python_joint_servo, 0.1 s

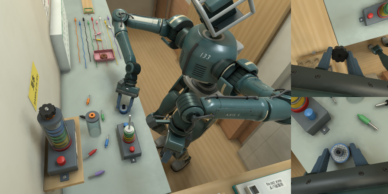R joints 99 39 -117 120 -130 43 61, 467 -62 30, 47 39 -79, 64 -77 0, 51. L joints 136 47 -127 84 112 -84 159, 526 326 256, 19 4 -98, -74 -65 -17, 35. Torso joints 365. Base. Camera 788 509 856, -42 -52 -74, -84 54 9
right.servo_j([1.727, 0.685, -2.049, 2.087, -2.266, 0.749, 1.064])
right.gripper.move(0.051)
left.servo_j([2.382, 0.813, -2.221, 1.471, 1.961, -1.470, 2.779])
left.gripper.move(0.035)
torso.move(0.365)
base.move(0.000, 0.000, 0.000)

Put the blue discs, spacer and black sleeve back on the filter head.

right.servo_j([1.690, 0.682, -2.048, 2.075, -2.308, 0.746, 1.078])
left.gripper.move(0.000)
